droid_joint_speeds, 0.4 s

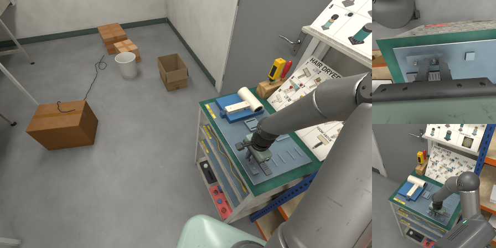R joints 8 30 19 128 -23 25 76, 426 56 866, 0 0 -100, 73 68 0, 19. Torso joints 541. Camera 2 179 1546, 58 24 -78, 38 -92 0

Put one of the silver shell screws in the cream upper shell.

[0.00, 0.00, 0.00, 0.00, 0.00, 0.00, 0.00, 0.93, 0.000]
